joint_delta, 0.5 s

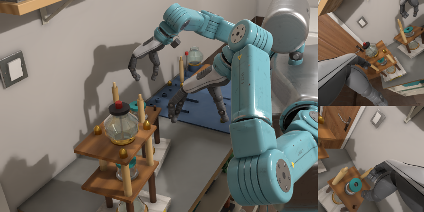R joints 114 27 -73 100 70 -96 65, 546 -84 332, 3 0 -100, 100 6 3, 36, tips 15 21 125, 24 73 125, 6 73 125. L joints 123 64 -49 130 105 -116 68, 340 269 401, 0 0 -100, -100 0 0, 96, tips 15 12 123, 21 -106 124, 4 -106 125. Torso joints 247. Base. Camera 280 1045 878, 17 -85 -50, -98 -17 -6

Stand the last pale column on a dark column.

R455706509613495503492501t500500500i500500500m500500500 L498501499503499502501500 T502 B500500500
